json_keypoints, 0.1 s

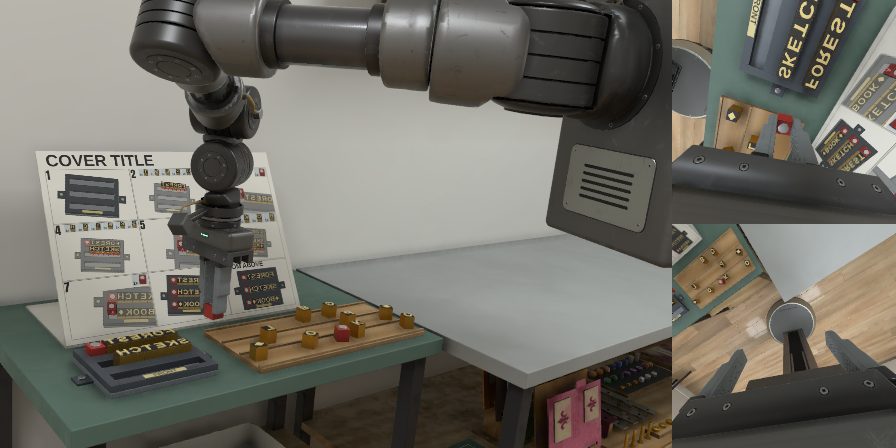R 316 9 451, 0 0 -100, 0 -100 0, 110. L 484 468 74, 0 0 -100, 91 42 0, 20. Camera -509 710 430, 90 -39 -21, -37 -92 10
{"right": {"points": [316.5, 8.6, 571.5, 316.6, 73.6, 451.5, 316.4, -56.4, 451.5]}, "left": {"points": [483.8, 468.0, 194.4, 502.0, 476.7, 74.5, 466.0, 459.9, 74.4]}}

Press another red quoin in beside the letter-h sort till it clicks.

{"right": {"points": [316.9, 7.8, 571.1, 317.0, 72.8, 451.1, 316.8, -57.2, 451.1]}, "left": {"points": [456.6, 527.8, 194.1, 466.1, 531.8, 74.2, 447.6, 524.2, 74.1]}}
